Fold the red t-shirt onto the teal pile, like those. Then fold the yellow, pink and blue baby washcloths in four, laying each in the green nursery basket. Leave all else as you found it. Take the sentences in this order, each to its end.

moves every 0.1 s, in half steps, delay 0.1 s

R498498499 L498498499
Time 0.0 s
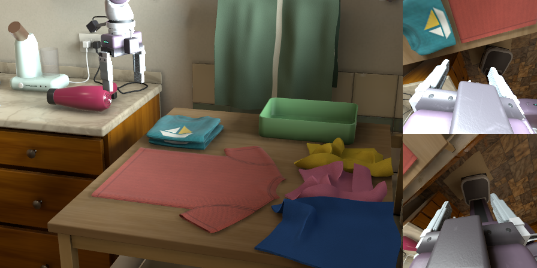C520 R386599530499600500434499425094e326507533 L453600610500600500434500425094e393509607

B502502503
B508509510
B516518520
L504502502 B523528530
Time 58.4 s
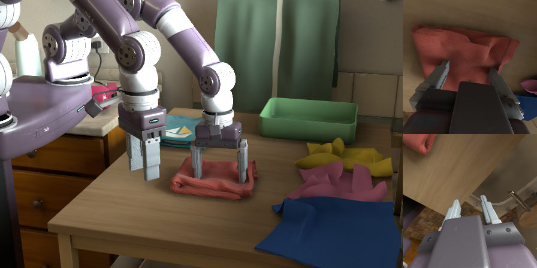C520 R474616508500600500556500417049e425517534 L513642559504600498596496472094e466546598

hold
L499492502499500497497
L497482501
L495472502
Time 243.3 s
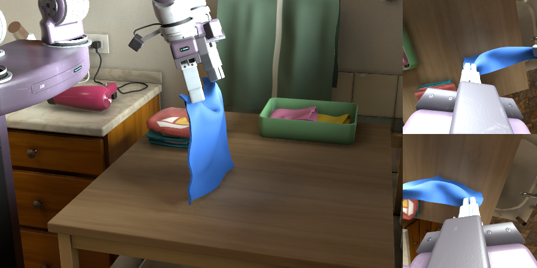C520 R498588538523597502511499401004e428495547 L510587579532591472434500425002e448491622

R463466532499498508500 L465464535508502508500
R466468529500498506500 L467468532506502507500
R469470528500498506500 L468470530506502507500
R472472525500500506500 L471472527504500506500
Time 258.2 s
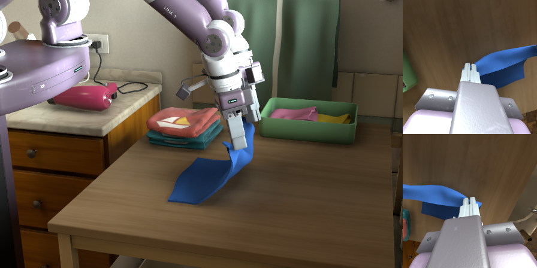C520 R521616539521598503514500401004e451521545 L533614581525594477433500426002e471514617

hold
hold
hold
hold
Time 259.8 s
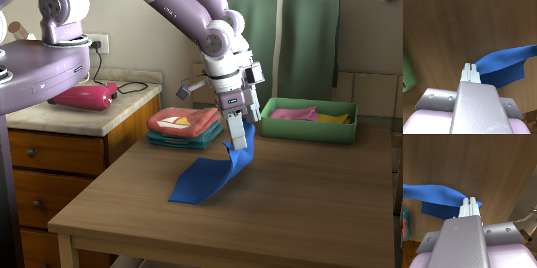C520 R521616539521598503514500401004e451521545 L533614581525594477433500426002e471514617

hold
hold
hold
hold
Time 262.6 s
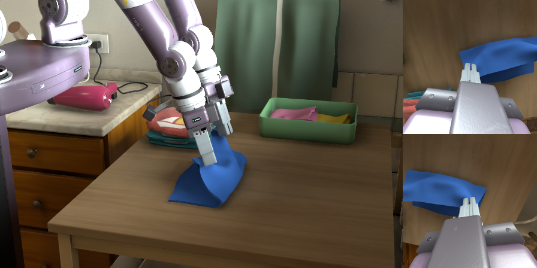C520 R505626541528596503513499401004e444517546 L516624585531594484440506420002e466512614

R472520505 L468520508
R474518504502500496500 L473520508503496499500
R477518503502502496500 L476520505503496499500
R480522502 L479522504503498497500
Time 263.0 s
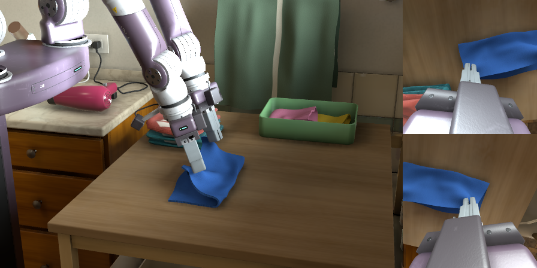C520 R499630542531595504513500401004e442518546 L510629587533594487443509418002e460517615

R481522503499502497500 L481522505503498497500
R481522505500502496500 L481522505503496499500
R483520504 L481522505
R484518502501502498500 L483520504503498499500
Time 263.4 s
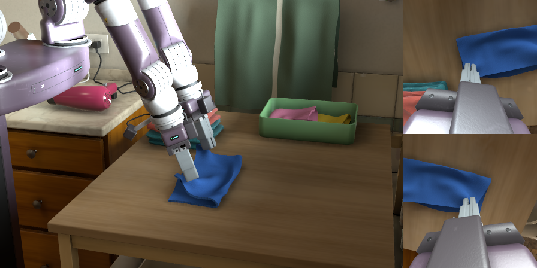C520 R495635543533594503512499401004e439522547 L507634587534593490445511417002e455523616

R488514502501504498500 L488514502
R493510501 L490510502
hold
R497500501
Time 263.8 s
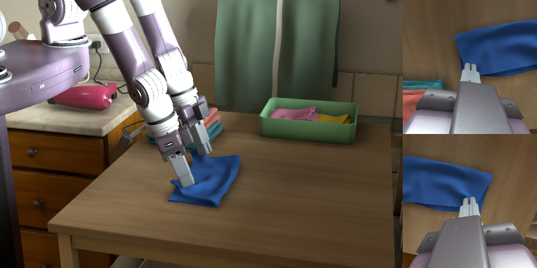C520 R494638543534594503510500400004e437525547 L505637588535593491445512417002e452526616

hold
hold
hold
hold
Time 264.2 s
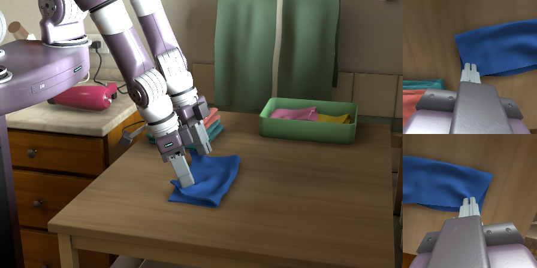C520 R494638543534594503510500400004e437525547 L504637588535593491445512417002e452526616

hold
hold
hold
hold
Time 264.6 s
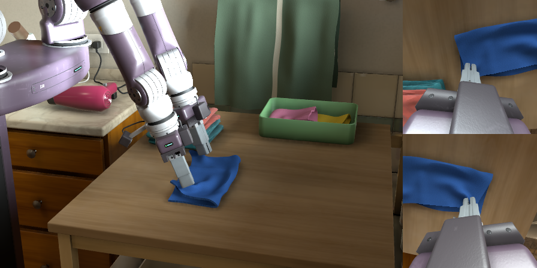C520 R494639543534594503510500400004e437525547 L504637588535593491445512417002e452526616

hold
hold
hold
R496502500 L499504502501500498500
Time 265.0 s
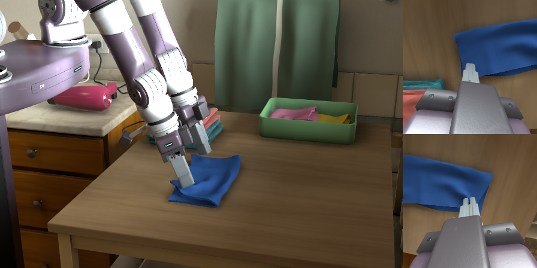C520 R494639543534594503510500400004e437525547 L504637588535593491445512417000e452526616

R491504501 L499506502502500496500
hold
L497498501
hold
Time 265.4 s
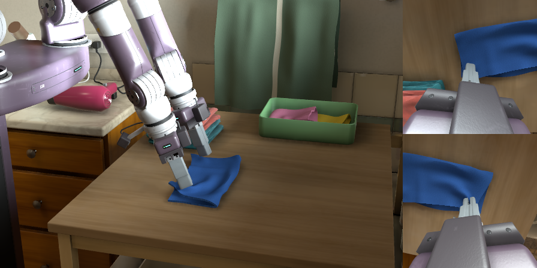C520 R493639543534594503510500400004e436526547 L505638588536593491445514417000e451528616

hold
L499498502500500500510
R496502500 L497496501500500500506
R493506501 L498492499
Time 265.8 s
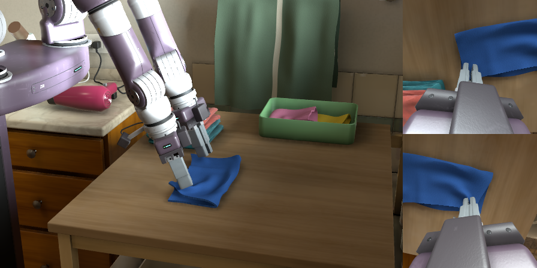C520 R493639543534594503510500400004e436526547 L505638588536593491445514417010e451528616

R491508501 L501490498499498502505
R491510501 L503488499499498502509
R491508501 L503486499501498503500
R494506500500500500510 L501486498501498503505
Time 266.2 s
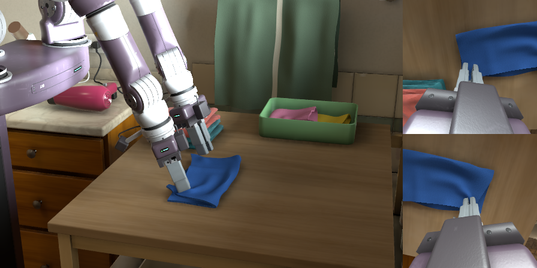C520 R491642543534594503510500400004e435528547 L505636588535593492446513417011e452526616

R495502496500500500506 L499486497
R497500492500500500506 L501486498500498504505
R499498491 L503486497
R501498492500500500510 L503488497500498504504
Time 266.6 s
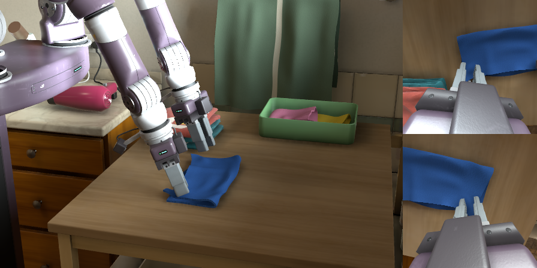C520 R491642542534594503510500400020e434529547 L505633587533594493447512416021e454523615

R499498491 L502488496500496504500
R499498491 L501490498
hold
L498496499
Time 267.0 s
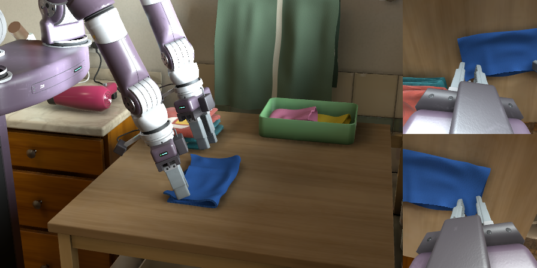C520 R491642540533594503510500400030e435529546 L506631586531595493448511415025e456520614

hold
R498498499 L497498501
R498496499 L497498501499500502504
R498488499 L499496497501498503500
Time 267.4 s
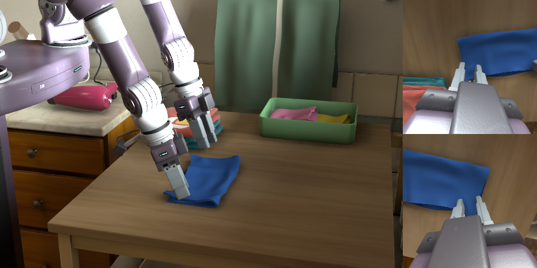C520 R491642540534594503510500400030e435529545 L506631586531595493448511415025e456520613

R498478499 L502492494500496504503
R496470498 L501490492500496504500
R494466498 L501490492500494504504
R497466497 L500490489500494504500
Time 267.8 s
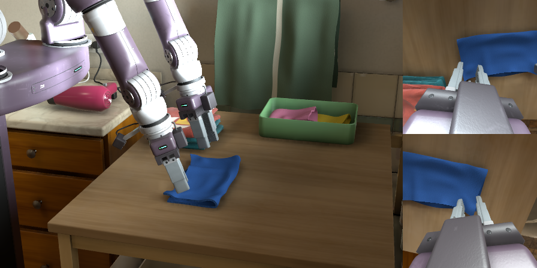C520 R491637540534594503510500400030e434526545 L507630585528596495450509414036e457519612

R497468492 L499492487501494507503
R495470485502502501500 L499492487501494507500
R492472477502504501500 L499492487501494507503
R489474465506506502500 L500492485501494507500
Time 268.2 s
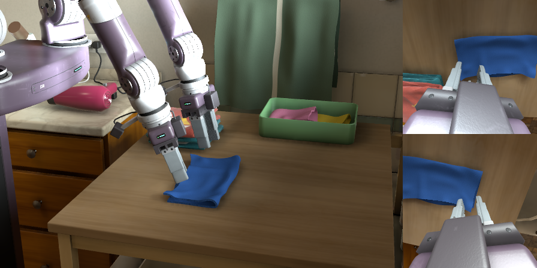C520 R490631537534594504509501400030e432520544 L507628582523597497454508412042e458519610

R486476455507508505500 L499494482501492509503
R486478446508510506500 L499496482499492508500
R487480444508510506500 L498498484500494506503
R486482446507510503500 L499498482500494506500
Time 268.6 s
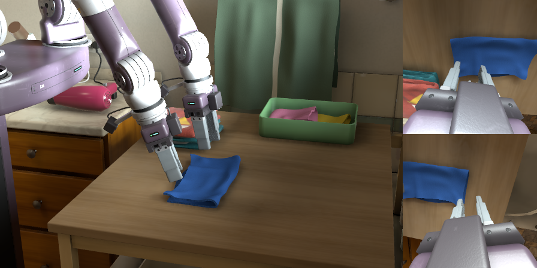C520 R488626527531595507503506400030e430516539 L507628578517598498458505409048e460520608

R487484449507508503500 L494500482501494507500
R489488450507506505500 L496500479501492509500
R490490452507506505500 L497504477501492509505
R492492453507506503500 L496506474499492508500
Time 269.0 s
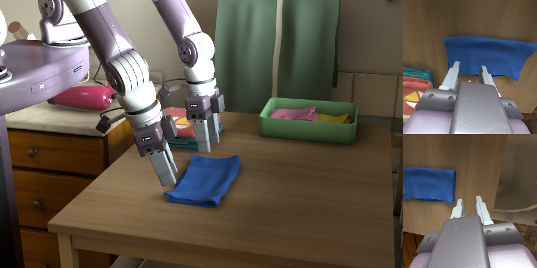C520 R485623516529595511497512401030e428516532 L506628574512599500463504407053e461522605

R492492451506506502500 L494506474499492508500
R492492451506506502500 L496506474501492509500
R493492454506506502500 L497506477499494508504
R496494457506504502500 L496506479499494508500
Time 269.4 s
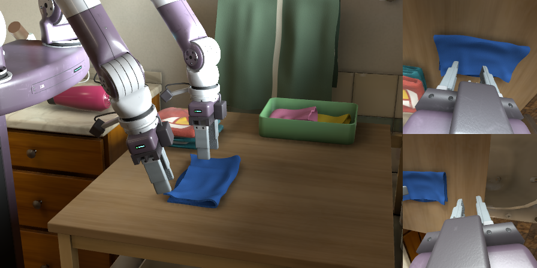C520 R484622505528595515492518402030e428517525 L506630568505600501468502405057e463526602

R498496464503504503500 L495506481500494506500
R498496475503504503500 L495504485498496504500
R496496483502502501500 L497502492498498504500
R497496492 L497500497499498502500
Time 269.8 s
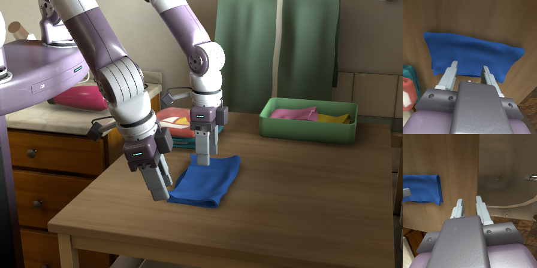C520 R483621498526595517489521403030e428519520 L505631564501600500471500404057e464530599

hold
hold
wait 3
R500498504 L500498504
hold
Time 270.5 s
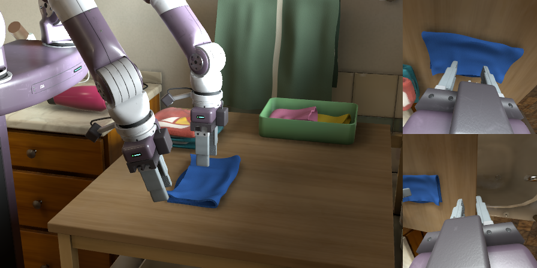C520 R483621497526595517489521403030e428519519 L505631563500600500472500404057e464531599

hold
L499498502
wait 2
L499506502
L497514501
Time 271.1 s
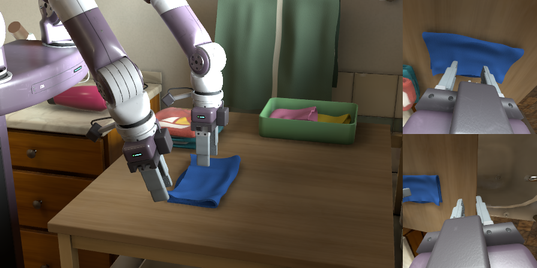C520 R483621497526595517489521403030e428519520 L505631564500600500472500404057e464531599

L497520501
L497524501
L498528499500498500500
L498530499
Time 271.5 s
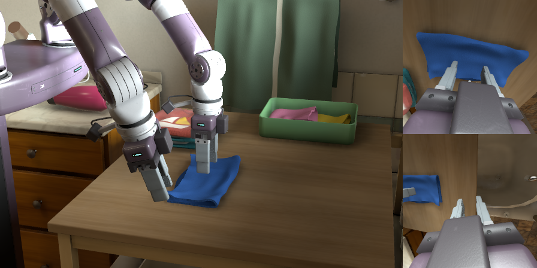C520 R483621497526595517489521403030e428519520 L505636563500600500472500404057e465534598

L497528501
L497524501
L499520502498498499500
L499514502
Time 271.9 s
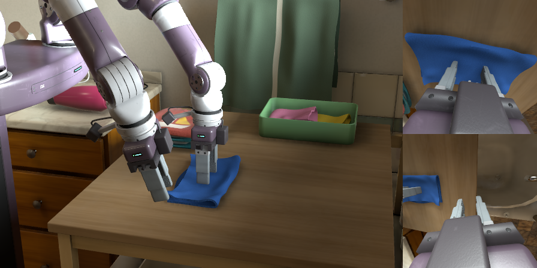C520 R483621497526595517489521403030e428519520 L505642563500600501473501404057e466539597

hold
hold
hold
L498506504500500500494
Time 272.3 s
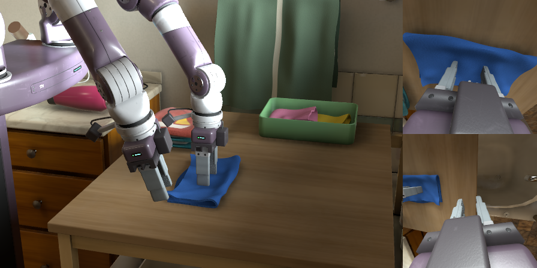C520 R483621497526595517489521403030e428519520 L505643563500600500474500403057e466540597

hold
L497506503
hold
L497506503500500500493
hold
